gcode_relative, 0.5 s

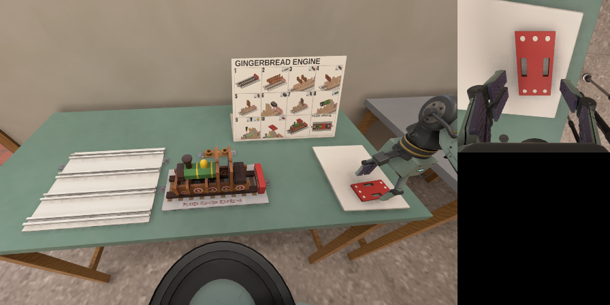R 480 -460 51, 0 0 -100, -100 -8 0, 76. Base. Head -5 48. Camera 235 -7 500, 67 -6 -74, -8 -100 0

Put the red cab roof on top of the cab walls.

G91 G1 X-1.8 Y-13.7 Z-6.6 A0.0 B0.2 C0.6 S76.4
